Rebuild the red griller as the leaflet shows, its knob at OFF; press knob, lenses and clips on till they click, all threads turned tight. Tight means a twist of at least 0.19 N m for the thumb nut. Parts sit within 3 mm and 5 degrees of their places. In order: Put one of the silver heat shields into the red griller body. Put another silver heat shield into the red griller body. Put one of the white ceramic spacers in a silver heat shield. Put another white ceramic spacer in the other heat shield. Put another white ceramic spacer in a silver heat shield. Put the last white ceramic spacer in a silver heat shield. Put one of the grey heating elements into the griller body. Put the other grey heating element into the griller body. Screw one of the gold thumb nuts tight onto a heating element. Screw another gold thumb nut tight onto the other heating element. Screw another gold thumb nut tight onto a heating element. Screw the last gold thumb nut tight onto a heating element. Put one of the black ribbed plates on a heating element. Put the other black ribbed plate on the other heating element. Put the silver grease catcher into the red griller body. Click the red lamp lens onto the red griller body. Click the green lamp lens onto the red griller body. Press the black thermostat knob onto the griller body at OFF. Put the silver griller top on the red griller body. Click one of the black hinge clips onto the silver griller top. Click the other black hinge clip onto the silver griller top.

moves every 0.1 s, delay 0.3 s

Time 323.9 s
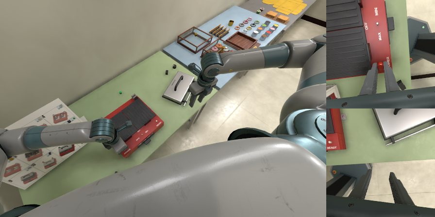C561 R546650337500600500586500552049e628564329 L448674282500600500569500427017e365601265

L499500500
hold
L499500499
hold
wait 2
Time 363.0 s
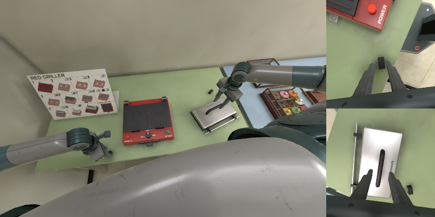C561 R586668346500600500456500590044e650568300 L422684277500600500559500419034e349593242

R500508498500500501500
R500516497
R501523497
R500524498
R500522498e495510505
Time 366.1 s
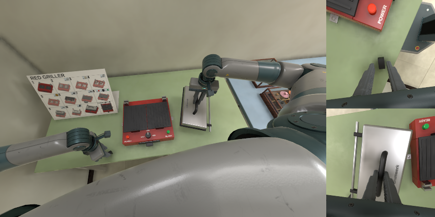C561 R547655341500600499401501510016e631584319 L422684277500600500559500419034e349593241

R453484493500467501500e454507529
R452483493500467501500e452505528
R452483493500467501500e451502527
R452484494501467501500e450499526
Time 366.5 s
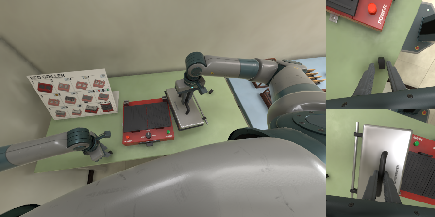C561 R530651339500600500406500467016e616589330 L422684277500600500559500419034e349593241

R453484494501467501500e449497523
R453484494501467501500e449495521
R453483493500467501500e449486522
R453484493500467501500e450477523
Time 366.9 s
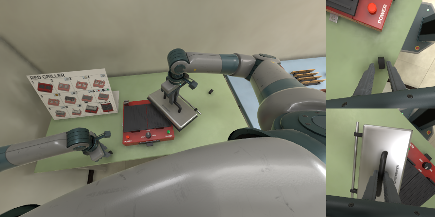C561 R512646337500600500428500430016e599591340 L423684277500600500559500419034e350593241

R453484493501467501500e449477520
R454486494501467501500e450482515
R455490494500468500500e451489510
R459497494500471500500e456494506
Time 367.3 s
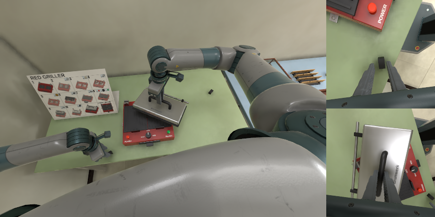C561 R495642335500600499464499407016e580587348 L423684277500600500559500419034e350593241

R469509495500478501500e468502501
R481519497501486501500e482508498
R493520498
R500516499
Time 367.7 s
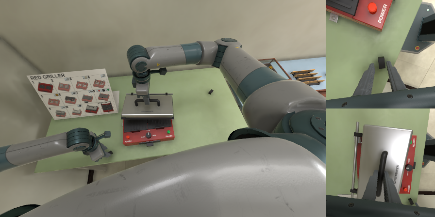C561 R479642333500600500504500400016e563582352 L423685277500600500559500419034e350593241

R502508499
hold
R501496499500500500500
hold
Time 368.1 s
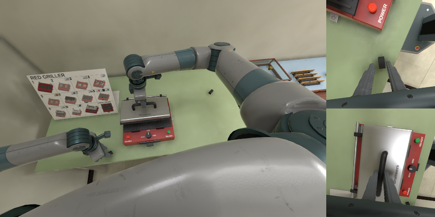C561 R475650333500600500513500401016e558586351 L423684277500600500559500419034e350593241

hold
R502495499500499500500
hold
R502496499
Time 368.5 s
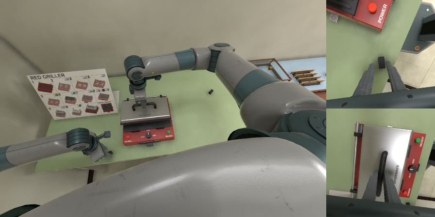C561 R475650333500600500512500401016e559587351 L423684277500600500559500419034e350593241

R502497499
R502498499500500501500
R503498500500500502500
R504499500
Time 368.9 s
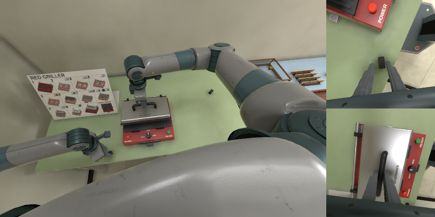C561 R476650333500600500513500401016e558587351 L423684277500600500559500419034e350593241

R504499500500500502500
R503500499
R502500499
R501500499
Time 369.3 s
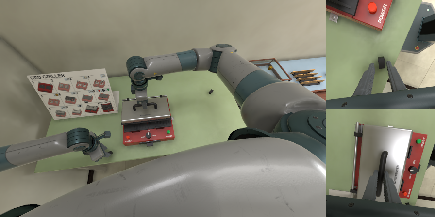C561 R476651333498600500513500401016e560587351 L423684277500600500559500419034e350593241

R501499499
R502498499
hold
R503496499
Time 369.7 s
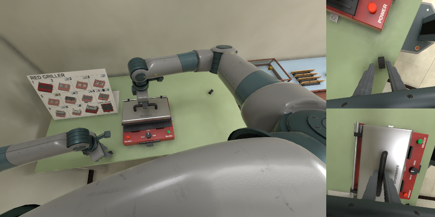C561 R477653333498600500513500401016e562588350 L423684277500600500559500419034e350593241

R502497499
R501498499500500500500
R500500499500500499500
R500501499500500498500
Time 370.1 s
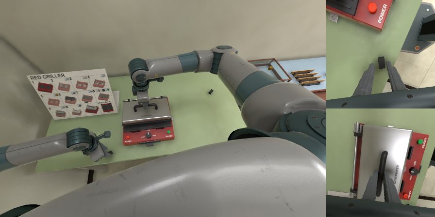C561 R477654333498600500514500401016e562589350 L423684277500600500559500419034e350593241

R500501499
R500501499500500499500
R500501499
R501501498
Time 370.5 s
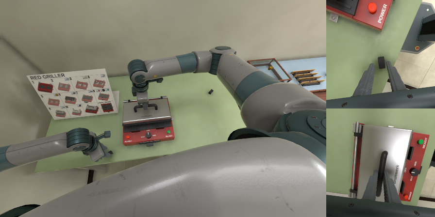C561 R477656333499600500513500401016e561589350 L423684277500600500559500419034e350593241

R501501498
R502501497
R502501496500500499500
R502501495
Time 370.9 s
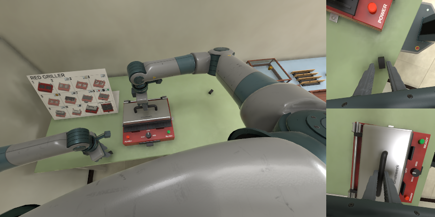C561 R476658333500600500513500401016e560590349 L423684277500600500559500419034e350593241

R501501495
R502501496
R502501496
R502501496
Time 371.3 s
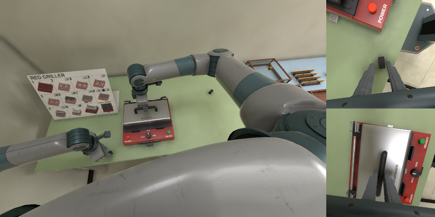C561 R477660332501600500513500401016e560591349 L423684277500600500559500419034e350593241

R502502497
R502501497
R501501498
R501501499500499500500
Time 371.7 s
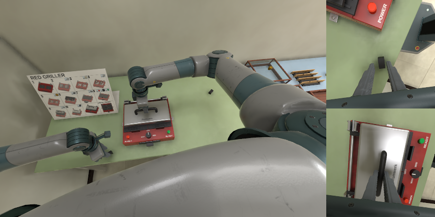C561 R477661331501600500513500401016e560593349 L423684277500600500559500419034e350593241

hold
hold
hold
R501496499500500500500
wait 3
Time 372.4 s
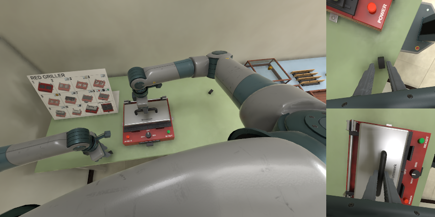C561 R476662331501600500513500401016e559593349 L423685277500600500559500419034e350593242

R501495499
hold
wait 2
R501499499500500500512 L501506498501501500500
L502513497501502500500
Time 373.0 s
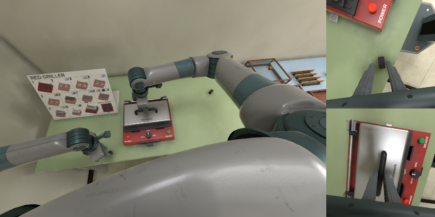C561 R477662331501600500513499401016e559593348 L423684277500600500559500419034e350593241

L502517496500503500500
L501515498
hold
R502499499 L501503500500500500466
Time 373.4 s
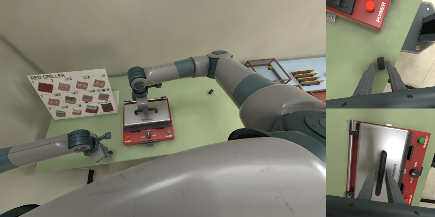C561 R476662331501600500513499401028e559593349 L423688276500600500558500418034e350594241

R503491499
R506483501501499500500
R516476507501497500500
R526474512500495500500
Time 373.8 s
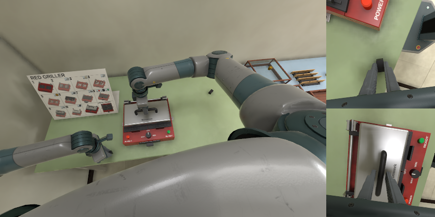C561 R477662331501600499513499401028e559593348 L423691276500600500557500418019e351595241

R523481510
R513490505
hold
hold
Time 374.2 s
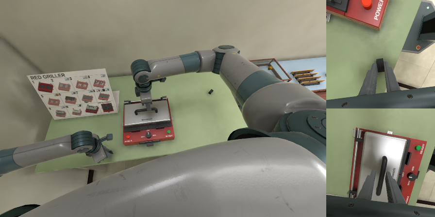C561 R483654334501600500517500401028e564588350 L423691276500600500557500418019e351595241

hold
R521504509500496500500 L500490504501498500500
R542508520500493500500 L500480511501496501500
R557511527500491501500 L500472526500490501500
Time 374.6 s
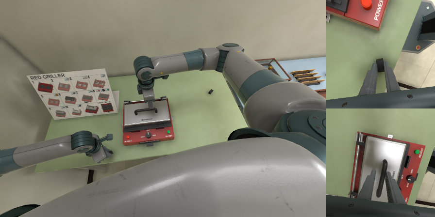C561 R484652335501600500518500402028e567587351 L423691276500600500557500418019e351595241

R560512528500490501503 L500471540500484500500
R559513528500490500500 L498473552500480500500
R557514528500490500500 L497477557500479500500e508490533
R556514528500491500500 L499479558500478500500
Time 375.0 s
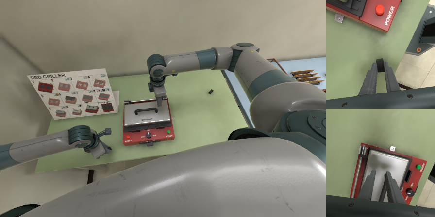C561 R498655342500600500526500403028e580585349 L423684282500600501563501422019e351594243

R557513528501491500500 L501479557500478500500
R558513528501490500500 L505479555501478500500
R558513527500490500500 L509479555501478500500
R557513527500490500500 L514480554501477500500
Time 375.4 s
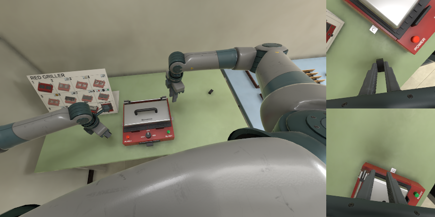C561 R518661352500600499538500407031e600582343 L421676303500600500582500442019e353590253

R557513528500490500500e531487483 L518479553501477500500
R557513528501490500500 L522480552501478500500
R556512528501491500503 L525480551501478500500e533496544
R556513527501491500500 L528481549500478500500
